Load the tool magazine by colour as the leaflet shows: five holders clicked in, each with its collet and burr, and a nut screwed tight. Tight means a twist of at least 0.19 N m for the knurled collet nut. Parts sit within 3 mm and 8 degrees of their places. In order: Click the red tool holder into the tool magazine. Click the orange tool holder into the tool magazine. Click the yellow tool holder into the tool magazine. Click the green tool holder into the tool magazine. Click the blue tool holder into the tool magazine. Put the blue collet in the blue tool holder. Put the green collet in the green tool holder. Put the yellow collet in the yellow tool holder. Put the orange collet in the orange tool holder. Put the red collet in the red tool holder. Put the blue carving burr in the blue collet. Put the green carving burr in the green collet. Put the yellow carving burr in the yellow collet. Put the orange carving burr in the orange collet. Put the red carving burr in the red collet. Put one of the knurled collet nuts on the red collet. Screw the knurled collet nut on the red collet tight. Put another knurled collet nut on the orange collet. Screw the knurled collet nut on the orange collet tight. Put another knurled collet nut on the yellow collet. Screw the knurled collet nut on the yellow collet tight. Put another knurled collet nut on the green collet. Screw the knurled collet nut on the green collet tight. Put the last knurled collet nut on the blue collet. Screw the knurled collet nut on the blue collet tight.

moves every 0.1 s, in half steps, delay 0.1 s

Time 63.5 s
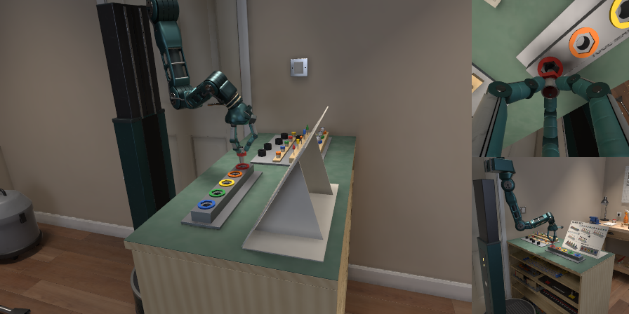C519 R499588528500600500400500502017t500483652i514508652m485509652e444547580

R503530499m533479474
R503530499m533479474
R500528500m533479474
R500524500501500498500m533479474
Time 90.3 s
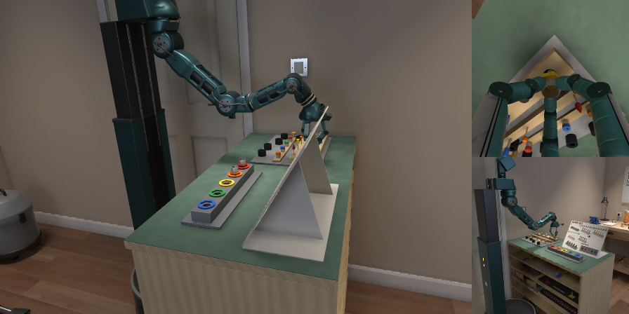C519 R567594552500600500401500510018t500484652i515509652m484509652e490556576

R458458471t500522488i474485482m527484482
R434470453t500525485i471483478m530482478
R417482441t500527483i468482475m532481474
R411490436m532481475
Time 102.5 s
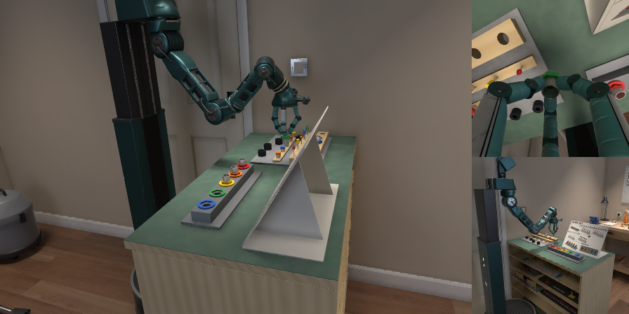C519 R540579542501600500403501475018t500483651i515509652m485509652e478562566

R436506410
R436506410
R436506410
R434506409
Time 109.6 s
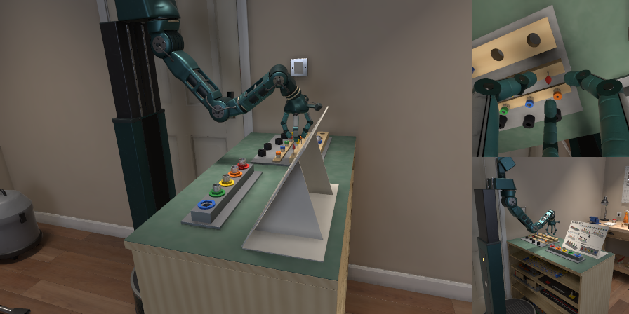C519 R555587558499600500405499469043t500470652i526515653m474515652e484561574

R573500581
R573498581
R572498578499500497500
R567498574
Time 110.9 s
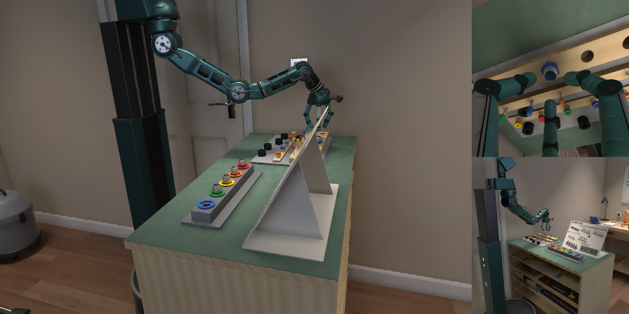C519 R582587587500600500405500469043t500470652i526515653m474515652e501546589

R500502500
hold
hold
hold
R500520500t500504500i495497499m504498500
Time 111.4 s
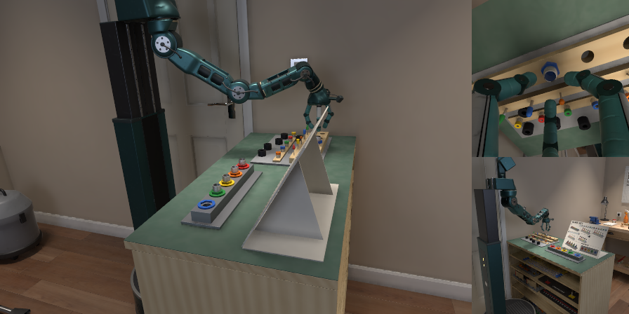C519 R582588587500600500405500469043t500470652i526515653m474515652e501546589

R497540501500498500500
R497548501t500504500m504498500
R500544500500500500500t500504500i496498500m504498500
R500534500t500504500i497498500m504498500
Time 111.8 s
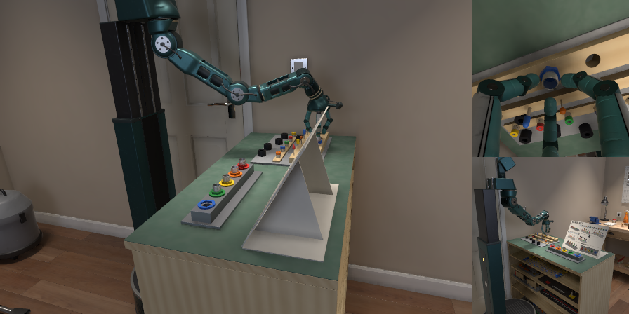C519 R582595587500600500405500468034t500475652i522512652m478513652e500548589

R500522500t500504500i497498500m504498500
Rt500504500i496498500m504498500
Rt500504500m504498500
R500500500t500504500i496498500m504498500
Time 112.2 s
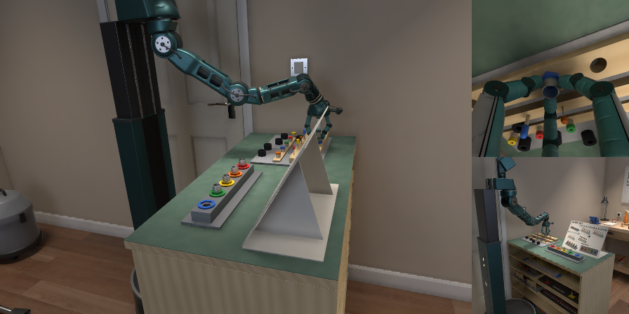C519 R582599587500600500405500468024t500480652i518510652m482510652e500548589

Rt500504500i496498500m501500500
Rt500505498i493496497m507496497
Rt500515492i480489488m521488487
Rt500519489i475486483m526485483
hold
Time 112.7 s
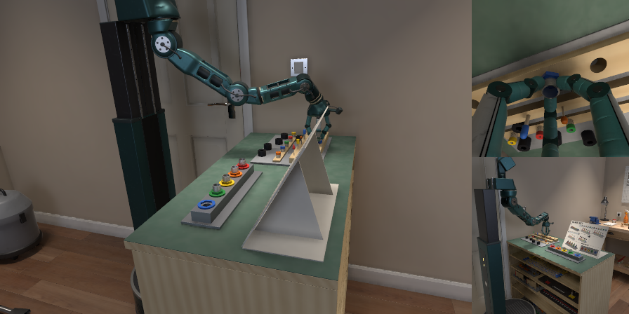C519 R582599587500600500405500468019t500483652i515509652m484509652e500548589

R500496500m524486484
R500478500
R498456499
R494448493t500519490i475486483m525485483
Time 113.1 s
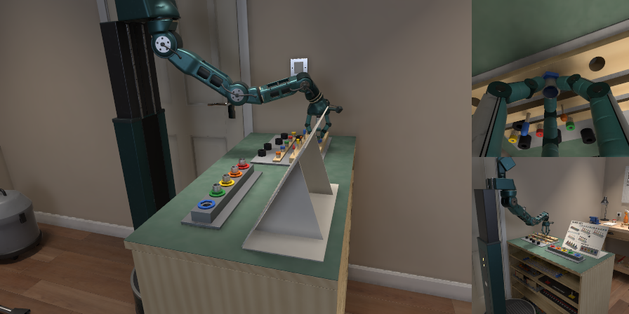C519 R582597587500600500405500468018t500483651i515509652m485509652e500548589

R489450481500504500500
R473460459500508500500t500521488i472484480m528484480
R457470436500512500500t500524485i470483476m531482476
R445480419499516502500t500525485i468482475m532481475
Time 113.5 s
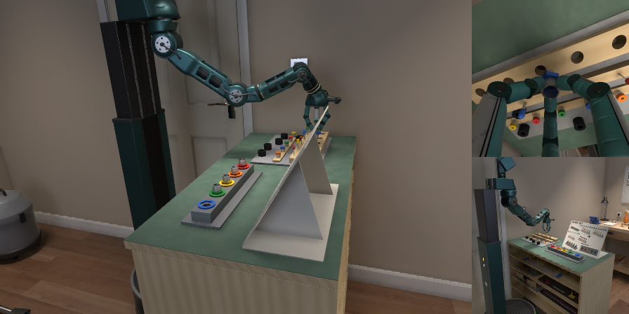C519 R578588581500600500404500472018t500483651i515509652m485509652e499549587

R441484410499518502500
R437488408502518501500
R437492408502518501500
R436494410499518502500
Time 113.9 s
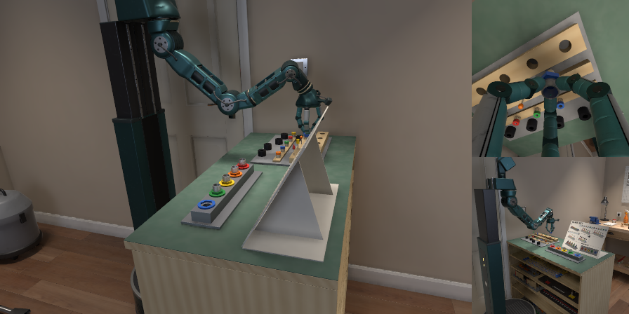C519 R565584562501600500401501484017t500483651i515508651m485509652e492555579

R436494410499518502500
R434494409499518502500
R433496411500520500500
R433498413500520500500
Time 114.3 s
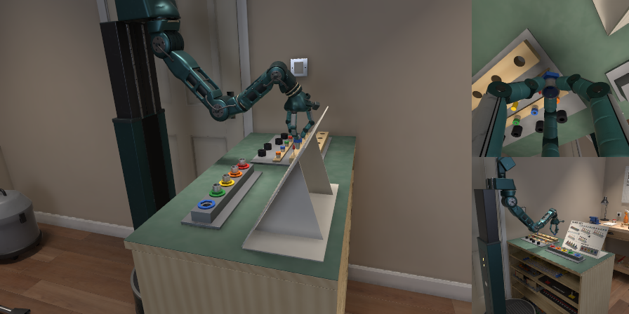C519 R551584543500600500400500498017t500483651i515508651m485509652e484559571

R433498413499520502500
R433498413499520502500
R433498413499520502500
R433500411500518500500
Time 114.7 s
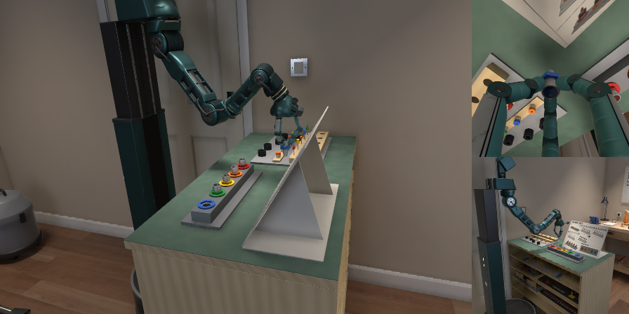C519 R536583525500600500401500513017t500483651i515508651m485509652e476561563

R433500411500518500500
R433500411499520502500
R433500413499520502500
R433500413498520499500
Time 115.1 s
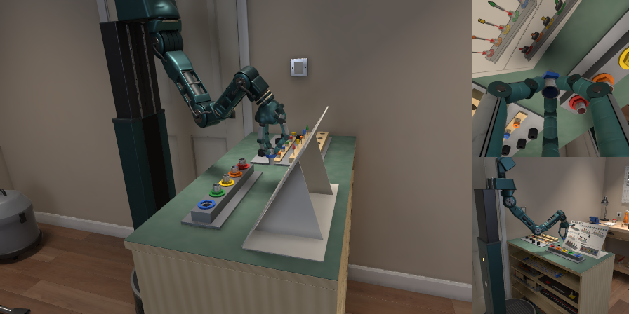C519 R522584506500600500404500527017t500483651i515508651m485509652e470561554

R433500413498520499500
R430500414499520502500
R429500416499520502500
R428500418498520499500
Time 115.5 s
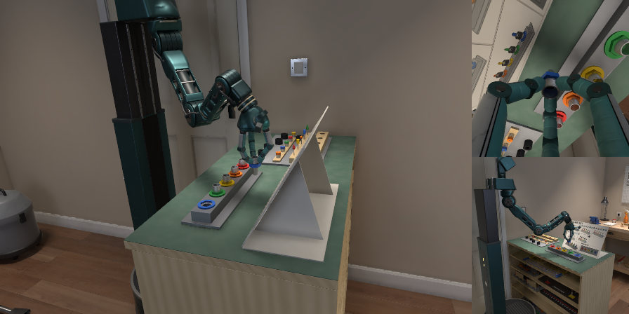C519 R507584488500600501409499541017t500483651i515508651m485509652e463558546

R426502419498520499500
R422504421500520500500
R420504425499520502500
R417506432497520501500
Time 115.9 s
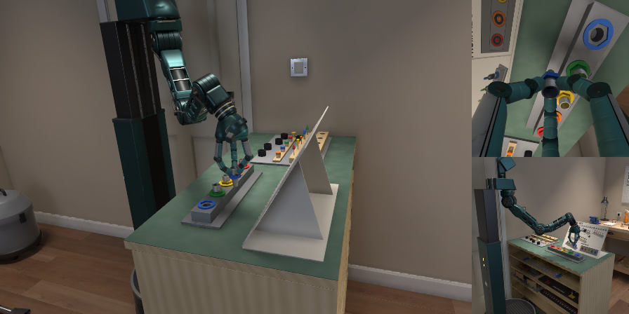C519 R491585470500600501416500554017t500483651i515508651m485509652e456553538

R417508441498520499500
R428508455500516500500
R444506469499512502500
R470504484
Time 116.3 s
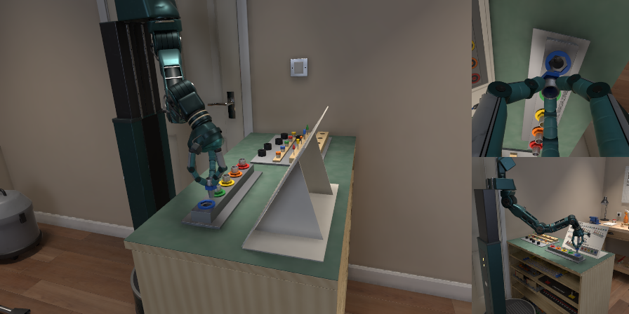C519 R475587459500600501423500564017t500483651i515508651m485509652e448550532

R491500496
hold
hold
hold
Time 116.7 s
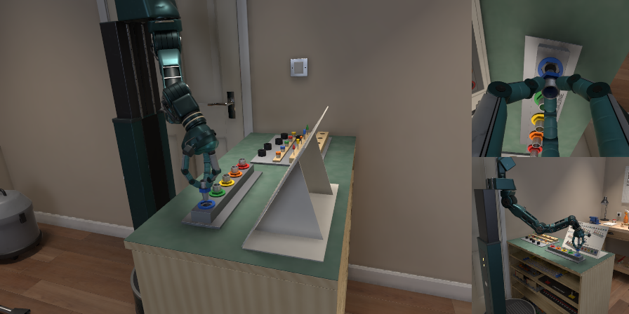C519 R473587458500600500424500566017t500483651i515508651m485509652e446549531

Ri468483476
R500506500501498498500
R500518500501496498500
R498526499501494498500i468483476
R500530500i468483476
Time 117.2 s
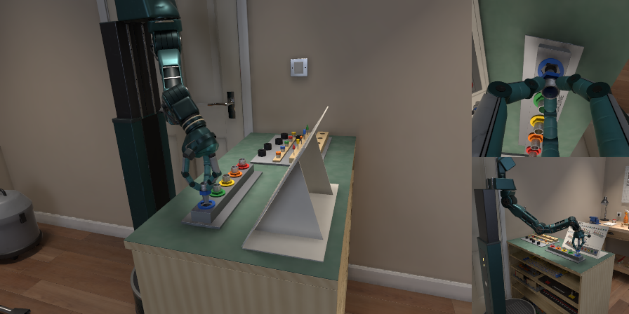C519 R473590458500600501423500564017t500483651i515508651m485509652e446549531

R499528502i468483476
R499526502i468483476
R500522500i468483476
R499524502500498500500i468483476
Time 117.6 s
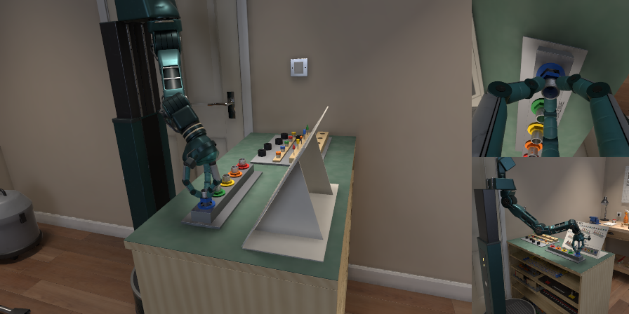C519 R472595458501600501422500563017t500483651i515508651m485509652e445550532

R500522500i468483476
R500524500i468483476
R500526500i468483476
R499528502i468483476
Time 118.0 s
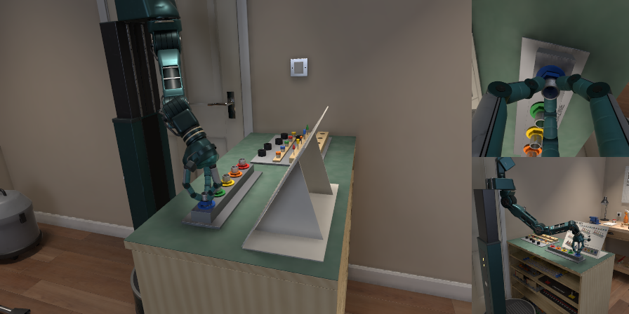C519 R472598458501600500422501562017t500483651i515508651m485509651e445551532

Ri468483476
R500514500i468483476
R500510500i468483476
R500504500i468483476m532482476
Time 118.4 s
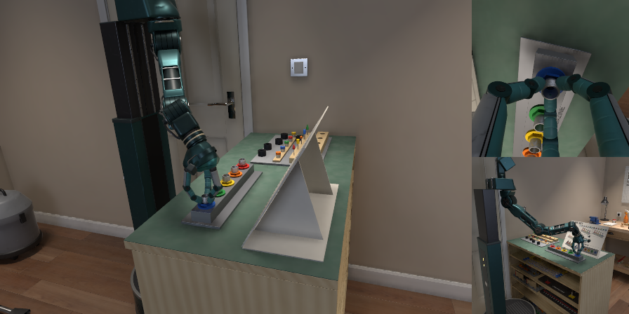C519 R472599458501600500422501562017t500483651i515508651m485509651e445551532

R500498500i468483476
R500494500i468483476
R500492500i468483476
Ri468483476
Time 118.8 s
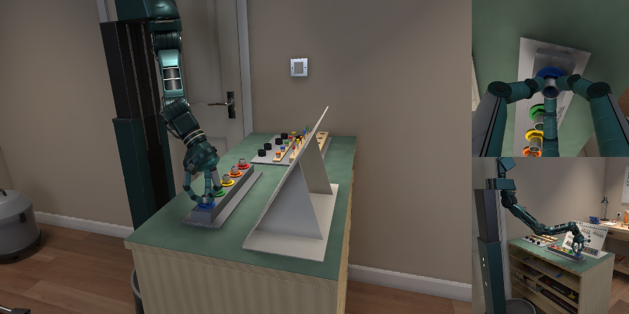C519 R472599458501600501422500562017t500483651i515508651m485509651e445551532

Ri468483476
Ri468483476
Ri468483476
Rt500513494i482491490m518490490
R500490500t500499500i499500500m501500500
R500488500i501500500m499500500
R500488500t500499499i501501499m499500499
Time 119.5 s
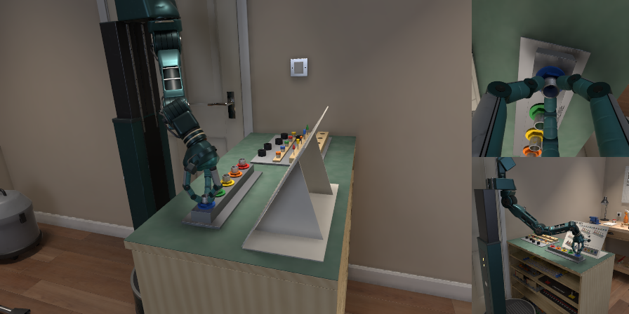C519 R472598458501600501422500562021t500482652i516509652m483510653e445551532

R501482503t500499499i501501499m500500499
R500470504t500498500i502501499m499500499
R509464518500498500500t500492501i507504500m494504500
R522470542500494500500t500492501i507504501
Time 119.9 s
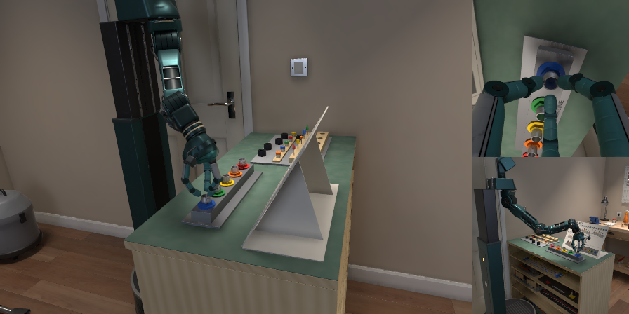C519 R473593458501600500422501562024t500480651i518510651m482510652e445550532

R537480566502488501500m495503501
R547486584502484501500
R553492594502482501500t500499500
R555496599502482501500
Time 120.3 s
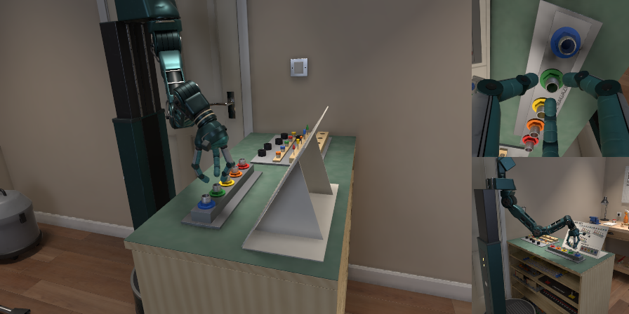C519 R481588472501600500416501555038t500473652i524514652m476514653e448557538

R555498599502482501500
R554498596500482500500
R554498596500484500500
R554498596502484501500
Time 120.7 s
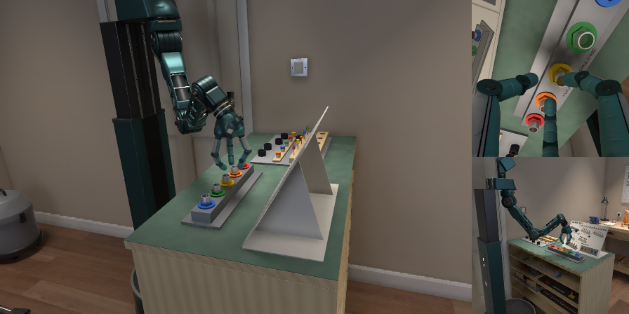C519 R493587493500600499410501543039t500472652i524514652m476514653e453565550

R556498597502482501500
R556498597503482499500
R554500596503482499500
R552502595502482501500
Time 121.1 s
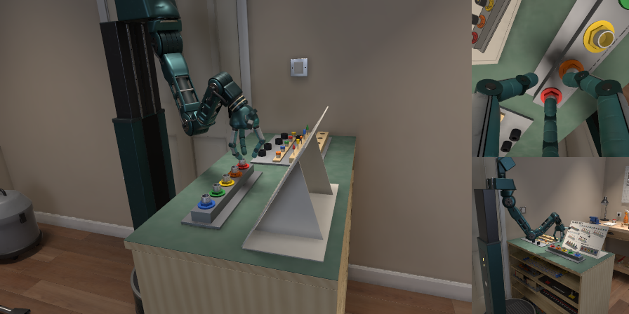C519 R504587514500600500405501532039t500472652i524514652m476514653e457570560

R554502596500482500500
R556502597500482500500
R554504596503482499500
R554506596503482499500
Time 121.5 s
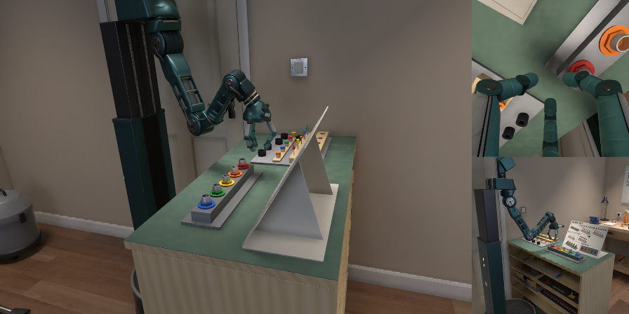C519 R516587534500600499402500519039t500472652i524514652m476514653e461572570

R554506596500482500500
R554508596500482500500
R554510596503484499500
R554512596503482499500
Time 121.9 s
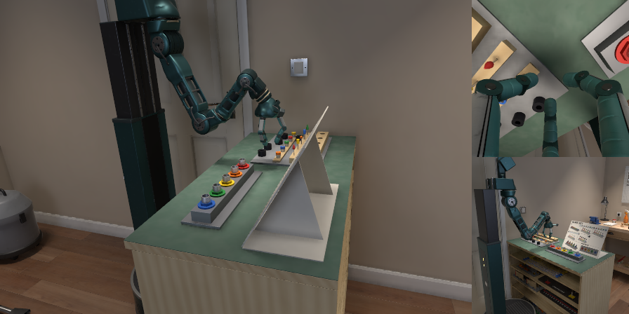C519 R528589555500600500400500506039t500472652i524514652m476514653e465573578

R553512594501482498500
R551514593500484500500
R546512581500486500500
R537510566501488498500
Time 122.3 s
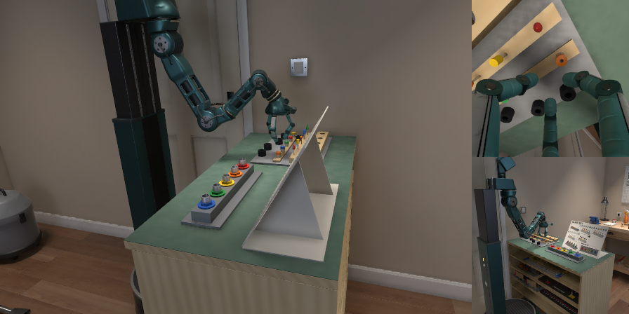C519 R539592574499600500400499493039t500472652i524514652m476514653e469573586

R523506544501492498500
R511502519
R503500504
hold
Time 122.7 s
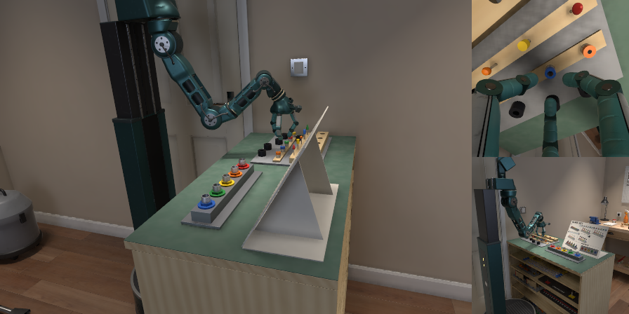C519 R543593582500600500401500489039t500472652i524514652m476514653e472572590

hold
R498522499t500504500i496498500m505497500
R500544500
R498552499t500504500i496498500m505497500
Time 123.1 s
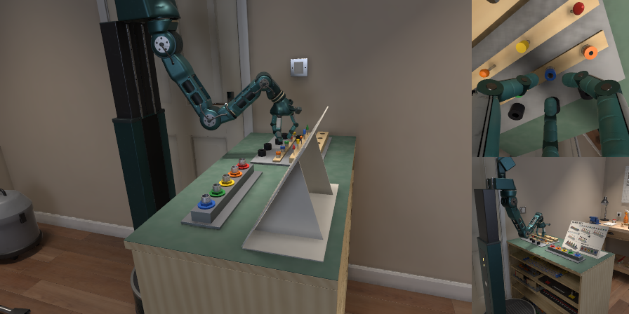C519 R543596582500600500401500489035t500474652i522513652m478513653e471572590

R500546500t500504500i496498500m505497499
R500536500t500504500i496498500m505497499
R500522500t500504500i496498500m504497500
R500510500t500504500i496498500m504498500
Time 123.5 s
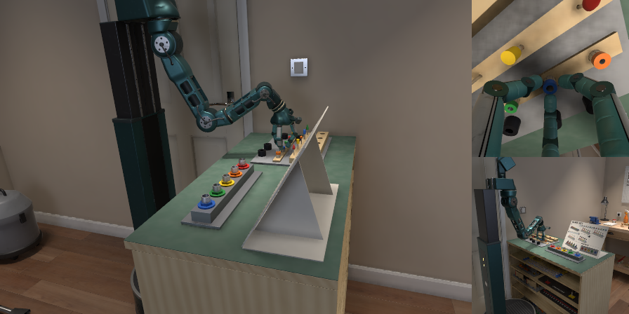C519 R543605582500600500401500489023t500479652i518510652m484509652e467574591

Rt500504500i496498500m504498500
Rt500504500i496498500m504497500
Rt500502499i496498498m504498498
Rt500508496i488493493m512493493
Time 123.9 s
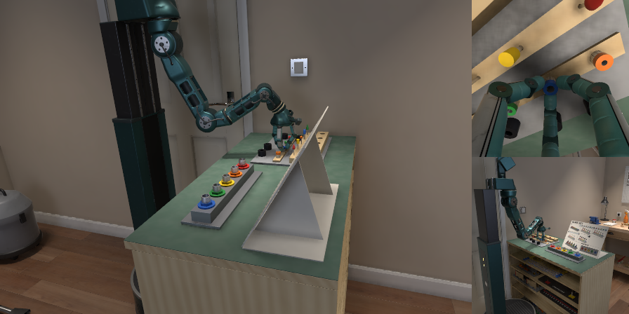C519 R543606582500600500401500489017t500483653i515509653m486508653e466574591

Rt500515492i480489487m520489487
Rt500516491i479488487m520488486
R500500500
R498496499t500515492
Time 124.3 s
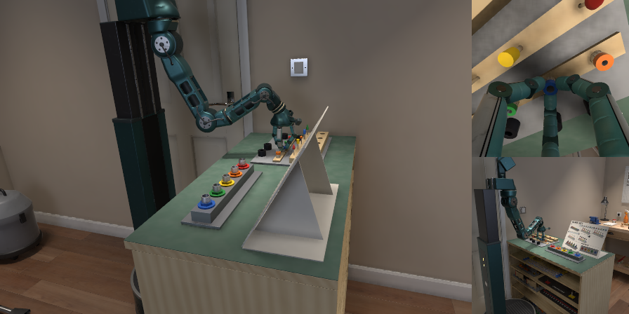C519 R543606582500600500401500489014t500484651i514508652m489507651e466574591

R498476495m518489488
R493452486
R480442462
R465444439
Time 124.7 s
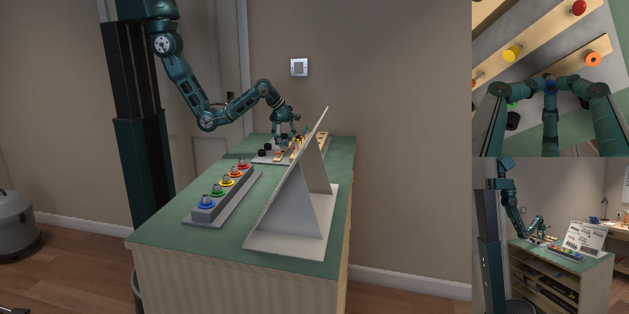C519 R542599580500600500401500489014t500484651i514508652m489507651e467574590

R454454419
R450464410
R447476406
R447482406
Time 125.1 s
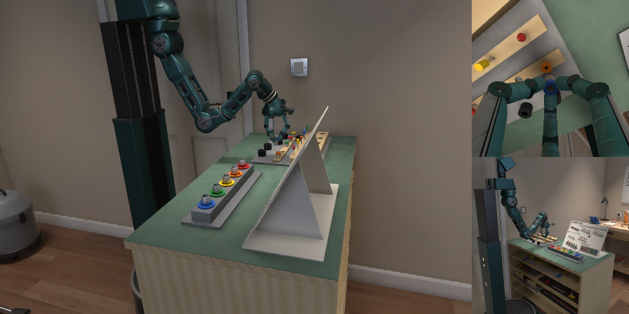C519 R532590563501600500401501489014t500484651i514508652m489507651e467573583

R449486407
R448488405
R446492404
R446494404
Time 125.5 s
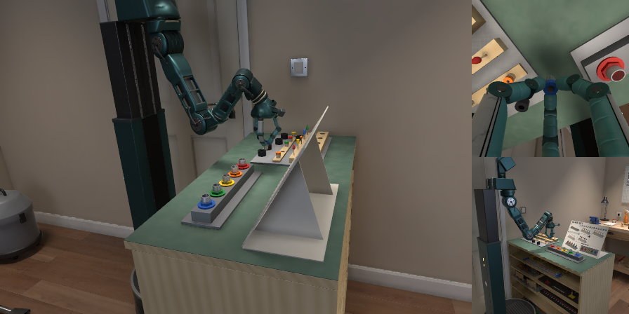C519 R521587543501600500401501489014t500484651i514508652m489507651e464572573

R448494405
R447494406
R447494406
R447494406
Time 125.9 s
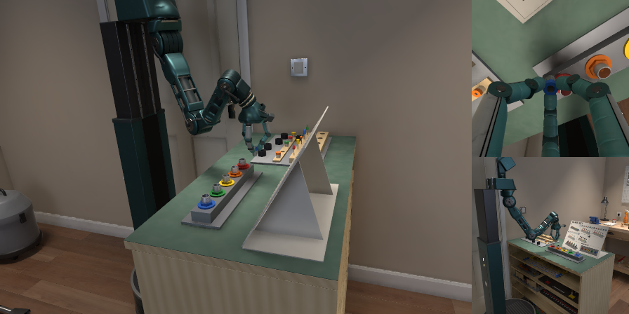C519 R509586523500600500401500489014t500484651i514508652m489507651e460570563

R448494405i480487487m518490489
R446494404
R446492404
R447492406500500500500
